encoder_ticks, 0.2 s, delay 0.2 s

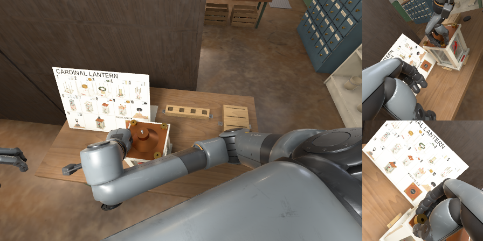R joints 31 14 -74 116 -5 -112 95, 392 68 1065, 1 1 -100, 96 -26 0, 16, tips 16 30 123, 25 61 125, 6 63 124, -14 42 56. L joints 93 124 -121 120 -47 45 104, 385 329 1168, -1 1 -100, -50 87 1, 45, tips 17 -16 123, 26 -77 125, 6 -77 125, -13 -40 66. Torso joints 854. Base. Head -23 57. Camera 114 -27 1595, 50 -21 -84, -39 -92 0
2398,2206,1203,3366,1994,771,3128,16,16,30,123,25,61,125,6,63,124,-14,42,56,3111,3455,666,3414,1517,2564,3233,45,17,-16,123,26,-77,125,6,-77,125,-13,-40,66,854,0,0,2048,1786,2700

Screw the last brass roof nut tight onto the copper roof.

2433,2313,1191,3455,2060,912,2979,20,16,27,123,25,63,125,6,66,125,-13,42,56,3111,3456,667,3415,1515,2564,3235,45,17,-16,123,27,-77,125,6,-77,125,-13,-40,66,853,0,0,2048,1787,2700
